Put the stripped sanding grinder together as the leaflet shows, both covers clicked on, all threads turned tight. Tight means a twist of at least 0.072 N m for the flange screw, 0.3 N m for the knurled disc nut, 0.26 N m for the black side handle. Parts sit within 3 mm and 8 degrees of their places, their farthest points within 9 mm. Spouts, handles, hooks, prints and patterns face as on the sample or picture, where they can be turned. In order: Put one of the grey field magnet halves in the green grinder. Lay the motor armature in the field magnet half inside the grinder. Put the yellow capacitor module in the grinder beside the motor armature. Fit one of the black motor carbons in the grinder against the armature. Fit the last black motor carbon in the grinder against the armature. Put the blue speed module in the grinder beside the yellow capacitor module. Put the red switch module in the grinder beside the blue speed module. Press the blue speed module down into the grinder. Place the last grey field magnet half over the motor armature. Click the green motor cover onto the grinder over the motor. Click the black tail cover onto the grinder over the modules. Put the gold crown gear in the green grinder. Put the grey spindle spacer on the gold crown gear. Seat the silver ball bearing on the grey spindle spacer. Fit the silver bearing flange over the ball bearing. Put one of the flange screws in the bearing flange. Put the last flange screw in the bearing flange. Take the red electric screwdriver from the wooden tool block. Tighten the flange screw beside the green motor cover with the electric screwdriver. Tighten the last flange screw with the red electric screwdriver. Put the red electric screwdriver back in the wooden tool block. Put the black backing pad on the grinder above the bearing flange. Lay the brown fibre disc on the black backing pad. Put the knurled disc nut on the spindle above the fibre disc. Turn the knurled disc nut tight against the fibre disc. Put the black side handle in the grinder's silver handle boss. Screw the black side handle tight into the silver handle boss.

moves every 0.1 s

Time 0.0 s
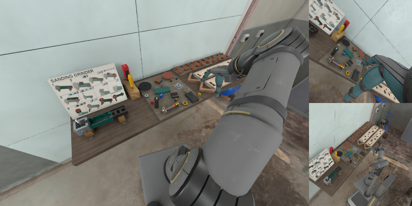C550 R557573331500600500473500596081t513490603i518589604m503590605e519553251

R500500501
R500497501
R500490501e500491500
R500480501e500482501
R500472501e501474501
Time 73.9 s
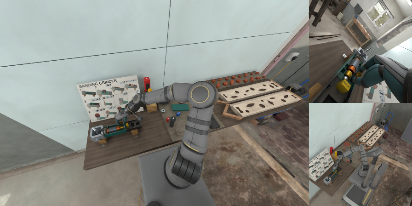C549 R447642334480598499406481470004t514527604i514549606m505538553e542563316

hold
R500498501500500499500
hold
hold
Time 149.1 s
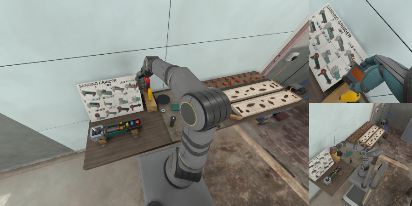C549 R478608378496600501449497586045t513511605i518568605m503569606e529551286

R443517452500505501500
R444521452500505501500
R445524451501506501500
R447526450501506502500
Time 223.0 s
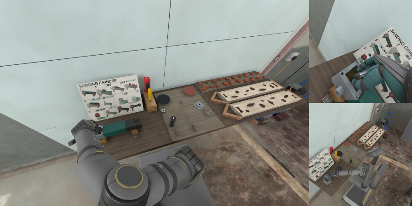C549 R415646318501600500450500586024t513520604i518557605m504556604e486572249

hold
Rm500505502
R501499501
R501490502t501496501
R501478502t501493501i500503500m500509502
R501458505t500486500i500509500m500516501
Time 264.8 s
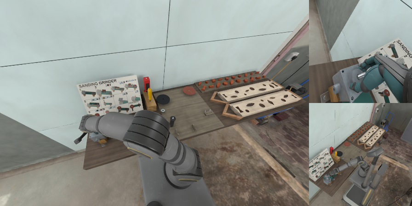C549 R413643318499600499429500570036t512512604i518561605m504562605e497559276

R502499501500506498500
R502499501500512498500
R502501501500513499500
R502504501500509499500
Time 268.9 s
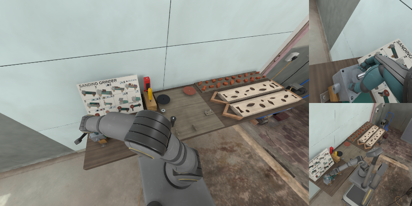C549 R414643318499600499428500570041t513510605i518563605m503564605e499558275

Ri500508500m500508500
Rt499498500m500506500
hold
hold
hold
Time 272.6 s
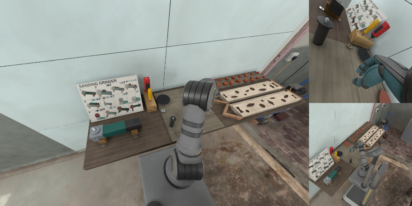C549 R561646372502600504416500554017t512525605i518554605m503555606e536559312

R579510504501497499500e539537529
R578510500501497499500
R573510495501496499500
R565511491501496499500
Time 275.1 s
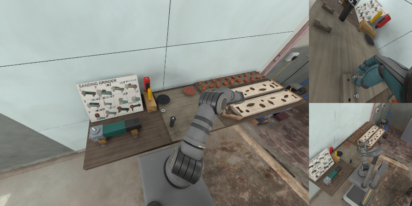C549 R600661367503600506411500546017t512525605i518554605m503555606e560583320

R499507500
hold
R500502500
hold
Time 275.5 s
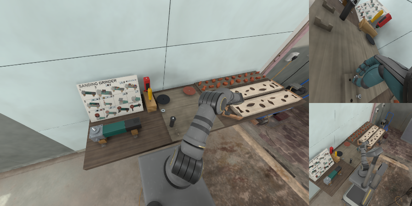C549 R599663367503600506411500546017t512525605i518554605m503555606e561583320

Rt500503500i500497500m500496500
Rt500506500i500494500m500494500
Rm500494500
Rt500505500i500494500m500494500
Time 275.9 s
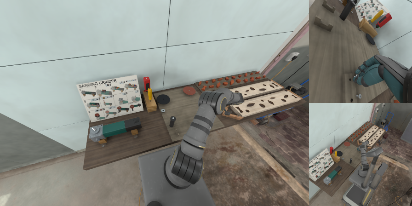C549 R600663367503600506411500546007t512530605i518549606m503549606e561584320

Rt500505500i500494500m500494500
Rt500505500i500494500m500494500
Rt501503499i500497499m500499499
Rt501505498i500497498m500499498
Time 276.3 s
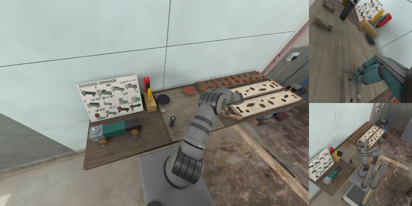C549 R600663367503600506411500546002t513531605i518545606m503545606e561584320

Ri500497498
Ri500500499
Rt500504498i500502499
hold
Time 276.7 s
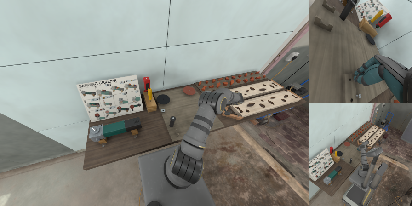C549 R600663367503600506411500546001t513532604i518545606m503546605e561584320

hold
hold
Ri499497499
hold
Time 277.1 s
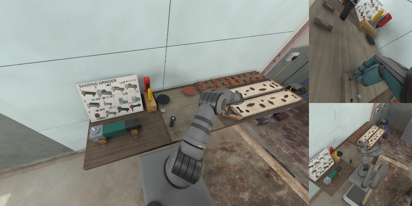C549 R600663367503600506411500546001t513532604i518546605m503546605e561584320

R500498500
R500495500
R500491500
R499489500
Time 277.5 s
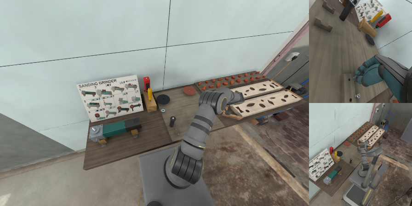C549 R600661367503600506411500546001t513532604i517546605m503546605e561583320

R499488500
R499489500
hold
R500495501
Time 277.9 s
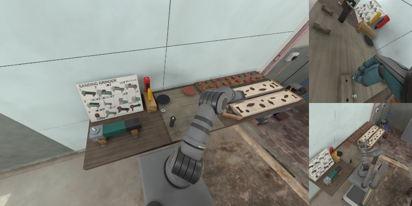C549 R599658367503600506411500546001t513532604i517546605m503546605e560582319

hold
hold
hold
R494493503
R487487507
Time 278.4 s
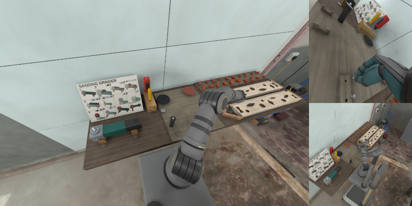C549 R599657368503600506411500546001t513532604i517546605m503546605e560581319

R469484512e476484501
R452487514
R436490513499501501500
R428492509
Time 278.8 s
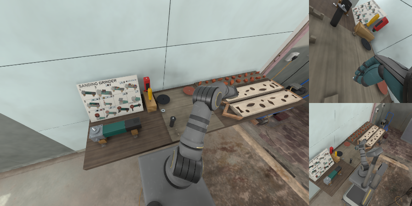C549 R585653371503600506412500547001t513532604i517546605m503546605e552575319

R424493503
R422493499
R422493495
R422493493e465471471
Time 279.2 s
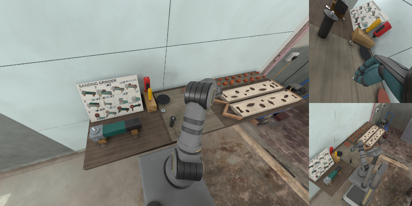C549 R562651371503600505412500547001t513532604i517546605m503546605e539565313

R423494491e469474469
R423494490e473477467
R424493488499500501500
R424493487
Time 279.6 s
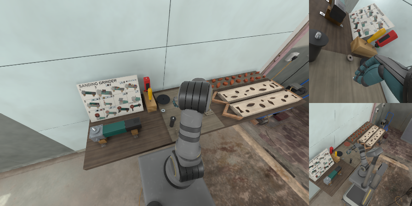C549 R539649368503600505412500547001t513532604i517546605m503546605e531558303

R424493486
R424493485t499503499i500498499
R424493484
R425492484
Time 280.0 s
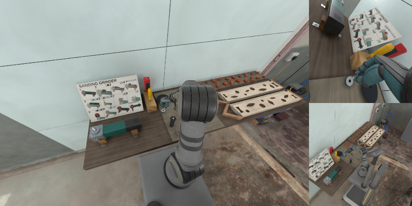C549 R516647364502600504412500547001t512532604i518546605m503546605e527553293

R425492483
R425492483
R425492482
R425493482499501501500
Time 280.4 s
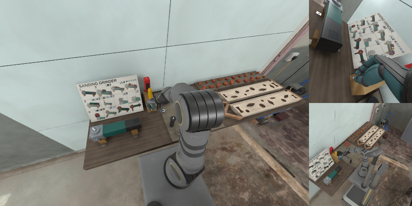C549 R493645359503600504412500547001t512532604i518546605m503546605e526551286

R425492481
R425492481
R425492479
R426492478
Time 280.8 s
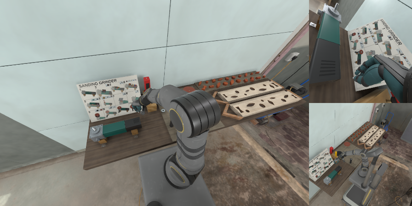C549 R470643353502600504412500548001t512532604i518546605m503546605e523551284

R426492477
R427492475
R428492473
R428491471e470507493
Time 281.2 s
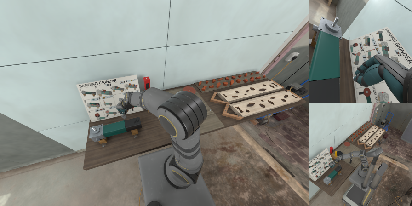C549 R448641345502600504412500548001t512532604i518546605m503546605e517552284

R430490468e467508489
R432490466499501501500
R439489463
R447490462
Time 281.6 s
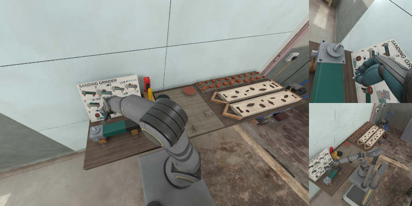C549 R428638335502600503412501548001t512532604i518546605m503546605e507554280

R461495467
R475500474
R487503484500500501500
hold
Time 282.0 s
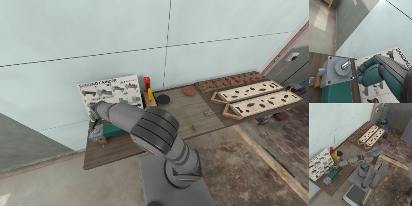C549 R420638327502600503413500549001t512532604i518546605m503546605e502556276

hold
hold
hold
R501500501
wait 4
R502499501
hold
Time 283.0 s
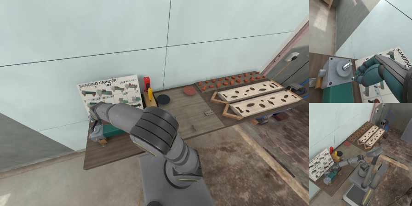C549 R419638327501600503413500549001t512532604i518546605m503546605e502556276

hold
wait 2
R502501501
R502503501
R502504501
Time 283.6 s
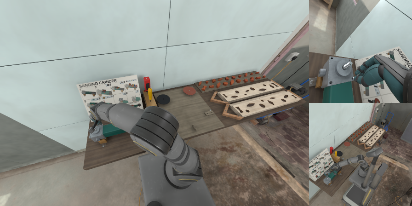C549 R420639327501600503413500549001t512532604i518546605m503546605e502556276

R502504501t501503500
hold
hold
hold
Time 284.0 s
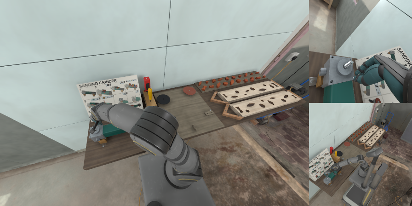C549 R420640327501600503413500549001t513532605i518546605m503546605e502556276

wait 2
R501499502
R501500502
R501501502
R501502501
